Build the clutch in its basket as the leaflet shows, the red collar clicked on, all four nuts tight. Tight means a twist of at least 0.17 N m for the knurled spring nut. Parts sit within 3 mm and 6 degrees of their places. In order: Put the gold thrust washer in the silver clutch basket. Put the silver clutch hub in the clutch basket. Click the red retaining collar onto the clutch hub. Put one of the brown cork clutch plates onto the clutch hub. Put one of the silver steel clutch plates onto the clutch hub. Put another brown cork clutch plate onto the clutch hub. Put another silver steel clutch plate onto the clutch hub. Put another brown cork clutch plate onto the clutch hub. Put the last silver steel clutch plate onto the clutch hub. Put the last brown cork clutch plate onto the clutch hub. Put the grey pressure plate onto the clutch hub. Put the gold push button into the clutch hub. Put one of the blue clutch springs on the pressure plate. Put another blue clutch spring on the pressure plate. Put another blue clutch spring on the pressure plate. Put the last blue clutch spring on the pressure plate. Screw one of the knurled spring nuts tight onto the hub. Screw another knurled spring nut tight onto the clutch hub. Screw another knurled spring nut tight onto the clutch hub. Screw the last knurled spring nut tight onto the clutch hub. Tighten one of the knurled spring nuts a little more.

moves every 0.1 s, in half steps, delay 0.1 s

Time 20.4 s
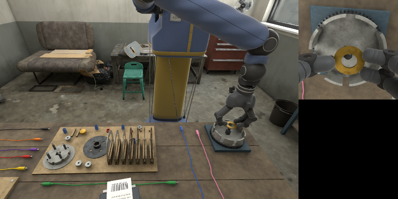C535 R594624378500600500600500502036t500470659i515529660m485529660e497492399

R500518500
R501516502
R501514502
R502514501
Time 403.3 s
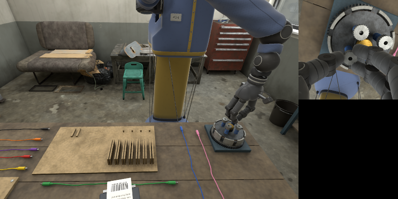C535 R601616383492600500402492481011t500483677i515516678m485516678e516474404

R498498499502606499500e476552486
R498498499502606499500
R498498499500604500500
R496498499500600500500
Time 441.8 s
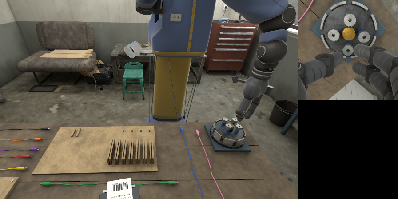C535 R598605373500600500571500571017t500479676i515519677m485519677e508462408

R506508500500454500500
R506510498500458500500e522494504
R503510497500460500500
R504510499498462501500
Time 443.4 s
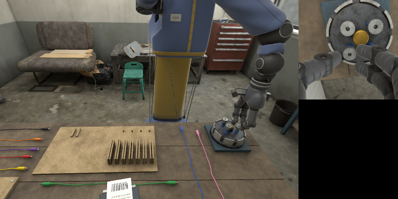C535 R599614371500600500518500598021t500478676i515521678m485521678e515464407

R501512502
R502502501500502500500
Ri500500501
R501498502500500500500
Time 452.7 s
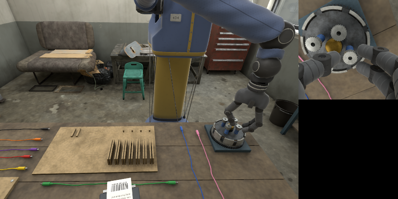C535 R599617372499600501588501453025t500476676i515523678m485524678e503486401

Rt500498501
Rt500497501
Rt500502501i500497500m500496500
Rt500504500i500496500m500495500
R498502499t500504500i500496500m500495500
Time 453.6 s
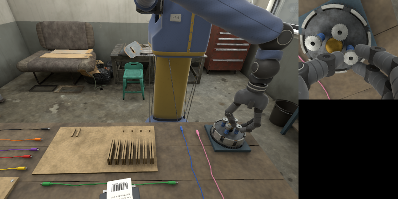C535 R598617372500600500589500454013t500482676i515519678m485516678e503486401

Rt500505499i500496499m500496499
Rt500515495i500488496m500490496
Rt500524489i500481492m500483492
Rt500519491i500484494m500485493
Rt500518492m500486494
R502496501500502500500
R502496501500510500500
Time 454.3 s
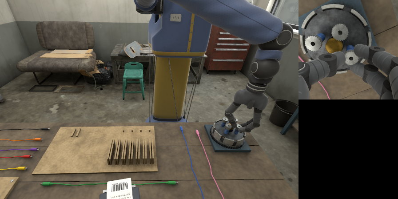C535 R598618372500600500588500453009t500484676i515518678m485514678e503486400

R501496502500520500500
R501498502500530500500e501512498
R501498504500540500500t500519491i500484494m500485493
R501498504500546500500t500521490i500483494m500483493
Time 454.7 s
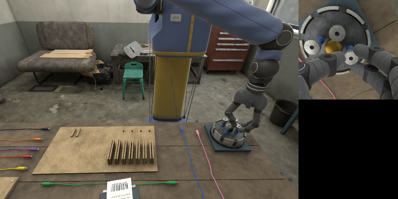C535 R598618372500600500581500441009t500484676i515517678m485515678e502487400

R501498502500548500500t500524488i500481492m500480491
R501498502500548500500t500525487m500478490
R501498502501550502500i500481492m500479491e501518498
R500498500501550502500
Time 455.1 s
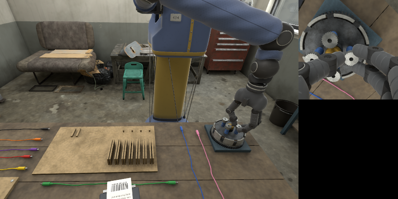C535 R599618373500600500557500418009t500484676i515515677m485516678e500492399

R498498499500546500500
R496498499500536500500
R494498500500526500500i500487494m500476490
R494498500498516501500
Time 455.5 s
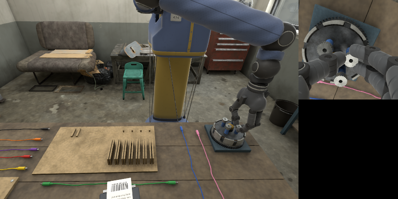C535 R600618373500600500528501404007t500485675i515511676m485518679e500496399

hold
hold
R494496500t500518492i500490496m500481493
R494494500t500506498i500497499m500493498
R494488500t500499500i500501500m500501500
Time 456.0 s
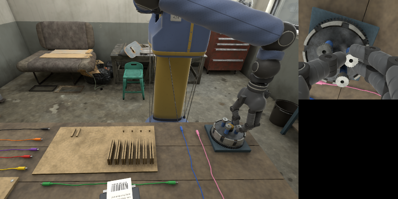C535 R600617373500600500523500403007t500485675i515511677m485518679e500496399

R494480500t500498500i500502500m500502500
R494468500t500497499i500503499m500503499
R494456502t500497499i500502498m500504499e501470504
R499456504500500500500t500488501i500514500m500511500e506452507
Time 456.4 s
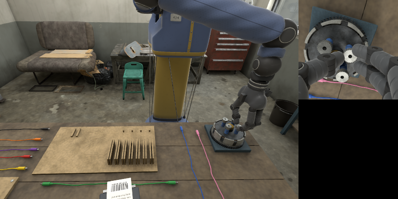C535 R599614372500600500522500402012t500483676i515515677m485520679e499494399

R502454506500496500500t500479501i500522501m500517500e511442510
R500454506501490502500t500474501i500528502m500523500e505450509
R496456509502484501500t500472500i500528501m500526499e496464507
R493458512502476499500t500472500i500529500m500527499
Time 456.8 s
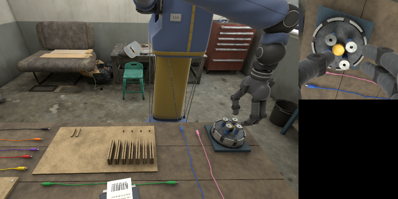C535 R598604373499600500525500403050t500463677i515534678m485536679e499482401

R491460513500470500500t500479500i500522500m500521500
R490466515500470500500m500513500
R492470515500470500500t500495500i500506500
R493474512501474502500
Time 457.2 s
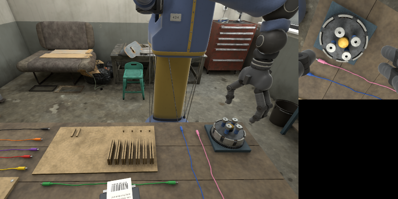C535 R596596376500600500544500410106t500435677i515563678m485564679e496475403

R495480512501480502500
R498486509500486500500e497486505
R499488504500492500500
R499492504500496500500
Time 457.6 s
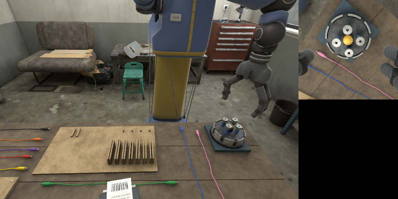C535 R594592378500600500559500419109t500433677i515565678m485565678e494470404

hold
hold
hold
hold
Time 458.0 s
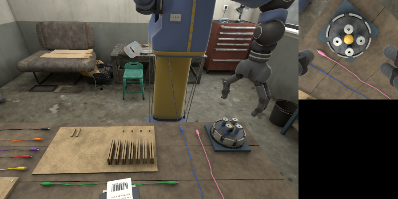C535 R594591378500600500560500420109t500433677i515565678m485565678e494469404

hold
R503498503
hold
hold
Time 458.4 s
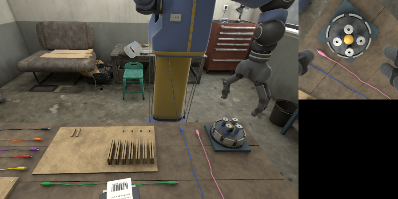C535 R594591378500600500560500420109t500433677i515565678m485565678e494469404

hold
hold
hold
hold
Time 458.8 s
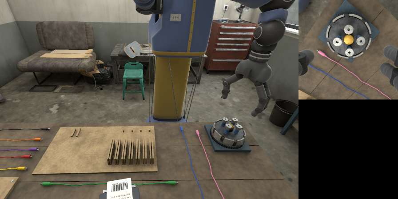C535 R594591378500600500560500420109t500433677i515565678m485565678e494469404

done
